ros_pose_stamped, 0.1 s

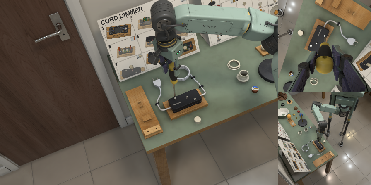R 675 -201 243, -3 -7 -100, 94 -35 -1, 31. Base. Camera 437 365 966, 35 -48 -80, -91 -40 -15
pose: {position: {x: 0.6746, y: -0.2012, z: 0.2431}, orientation: {x: 0.820, y: 0.572, z: -0.033, w: 0.018}}
gripper: {position: 0.0307}
base: {forward: 0.0000, left: 0.0000, turn_left: 0.000}

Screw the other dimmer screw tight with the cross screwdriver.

pose: {position: {x: 0.6717, y: -0.2006, z: 0.2431}, orientation: {x: 0.650, y: 0.759, z: -0.027, w: 0.026}}
gripper: {position: 0.0000}
